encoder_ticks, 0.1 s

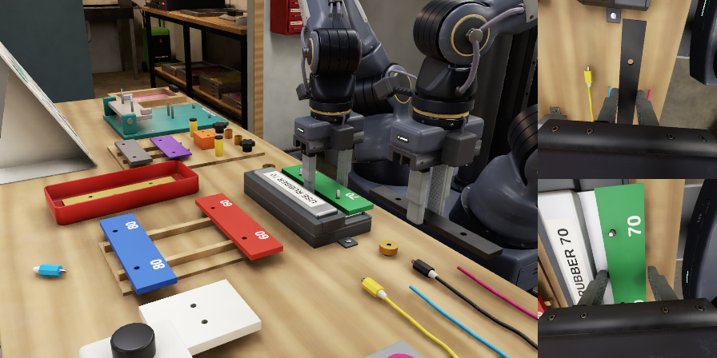R joints -14 31 32 115 -35 60 -23, 327 -13 903, 0 -1 -100, -100 -2 0, 59. L joints -37 2 -27 119 -21 65 -69, 334 216 958, -1 0 -100, -100 -2 1, 25. Torso joints 446. Base. Camera 786 613 1243, -44 -80 -40, -88 48 1
1887,2396,2412,3352,1648,2729,1783,59,1631,2069,1742,3402,1809,2784,1262,25,446,0,0,2048

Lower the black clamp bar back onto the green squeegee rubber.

1894,2394,2426,3348,1648,2740,1786,65,1630,2067,1743,3401,1809,2787,1263,0,445,0,0,2048
